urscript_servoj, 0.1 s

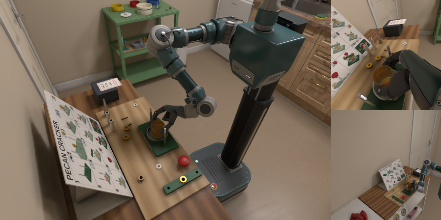R joints 94 4 -125 115 -132 111 36, 493 -1 87, 78 12 -62, 15 -99 1, 52, tips 15 13 125, 24 79 125, 6 80 125, -10 42 56, -22 42 51. Torso joints 721. Base. Camera 728 528 746, -32 -64 -70, -90 44 2
servoj([1.6387, 0.0747, -2.1767, 2.0064, -2.2966, 1.9386, 0.6267])
rq_move(117)
set_thumb([0.015, 0.013, 0.125])
set_index([0.024, 0.079, 0.125])
set_middle([0.006, 0.080, 0.125])
set_ring([-0.010, 0.042, 0.056])
set_little([-0.022, 0.042, 0.051])
set_torso([0.721])
set_base([0.000, 0.000, 0.0000])

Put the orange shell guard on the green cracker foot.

servoj([1.6251, 0.0697, -2.1877, 1.9947, -2.3062, 1.9326, 0.6316])
rq_move(156)
set_thumb([0.015, 0.021, 0.123])
set_index([0.024, 0.075, 0.124])
set_middle([0.006, 0.075, 0.124])
set_base([0.000, 0.000, 0.0001])
